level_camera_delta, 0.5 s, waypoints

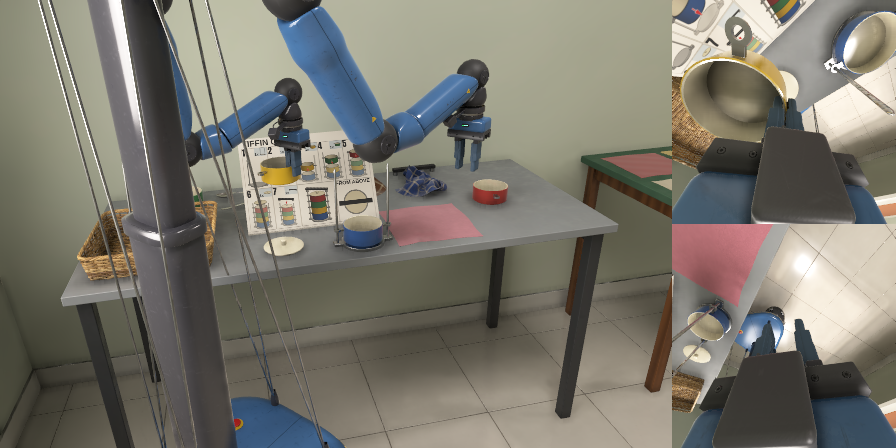R 318 448 1315, 0 100 0, 81 0 -58, 30. L -140 497 1460, 0 100 -1, 79 0 -61, 6. Base. Camera 715, -2 42 91, 100 4 0

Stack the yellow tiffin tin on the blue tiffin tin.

R500500500 L636478510500567499494 B500500500
